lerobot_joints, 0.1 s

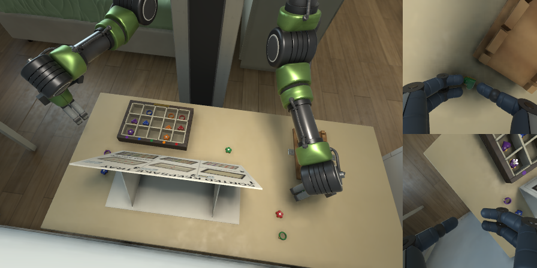R joints 20 -13 112 -40 -105 -86, 321 -380 113, 0 0 -100, 54 84 0, 36, tips 0 -28 130, 12 26 131, -12 26 131. L joints 15 8 72 -39 -88 -75, 452 395 7, 0 0 -100, -44 90 0, 21, tips 0 19 129, 12 -19 131, -12 -18 130. Torso joints 736. Base. Camera 675 54 730, -48 -3 -88, -11 99 3
{"right_j1.pos": 19.9, "right_j2.pos": -13.2, "right_j3.pos": 111.5, "right_j4.pos": -40.2, "right_j5.pos": -104.6, "right_j6.pos": -85.8, "right_grip.pos": 29, "right_thumb_x.pos": 0.0, "right_thumb_y.pos": -27.6, "right_thumb_z.pos": 129.5, "right_index_x.pos": 11.5, "right_index_y.pos": 25.6, "right_index_z.pos": 130.9, "right_middle_x.pos": -11.5, "right_middle_y.pos": 26.0, "right_middle_z.pos": 130.8, "left_j1.pos": 15.3, "left_j2.pos": 7.6, "left_j3.pos": 71.7, "left_j4.pos": -39.4, "left_j5.pos": -88.4, "left_j6.pos": -75.0, "left_grip.pos": 16, "left_thumb_x.pos": 0.0, "left_thumb_y.pos": 19.5, "left_thumb_z.pos": 129.1, "left_index_x.pos": 11.5, "left_index_y.pos": -18.6, "left_index_z.pos": 130.5, "left_middle_x.pos": -11.5, "left_middle_y.pos": -18.1, "left_middle_z.pos": 130.4, "t1.pos": 736.1, "forward.pos": 0.0, "left.pos": 0.0, "turn_left.pos": 0.0}

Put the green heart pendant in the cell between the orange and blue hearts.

{"right_j1.pos": 19.9, "right_j2.pos": -13.2, "right_j3.pos": 111.5, "right_j4.pos": -40.2, "right_j5.pos": -104.6, "right_j6.pos": -85.8, "right_grip.pos": 29, "right_thumb_x.pos": 0.0, "right_thumb_y.pos": -27.8, "right_thumb_z.pos": 129.4, "right_index_x.pos": 11.5, "right_index_y.pos": 25.7, "right_index_z.pos": 130.8, "right_middle_x.pos": -11.5, "right_middle_y.pos": 26.1, "right_middle_z.pos": 130.7, "left_j1.pos": 15.3, "left_j2.pos": 7.9, "left_j3.pos": 70.3, "left_j4.pos": -39.5, "left_j5.pos": -87.4, "left_j6.pos": -74.2, "left_grip.pos": 9, "left_thumb_x.pos": 0.0, "left_thumb_y.pos": 15.4, "left_thumb_z.pos": 129.2, "left_index_x.pos": 11.5, "left_index_y.pos": -13.5, "left_index_z.pos": 130.5, "left_middle_x.pos": -11.5, "left_middle_y.pos": -13.1, "left_middle_z.pos": 130.4, "t1.pos": 736.1, "forward.pos": 0.2, "left.pos": 0.0, "turn_left.pos": 0.0}
